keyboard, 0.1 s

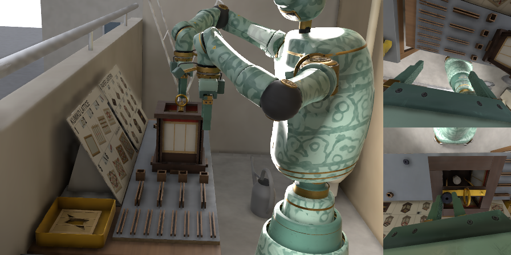R -17 393 1613, 0 100 0, 22 0 -98, 23. L 56 371 1238, 0 100 0, -1 0 100, 110. Base. Camera 1415, 1 31 95, 100 -4 0

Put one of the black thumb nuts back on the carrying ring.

R> f1 q1 x4
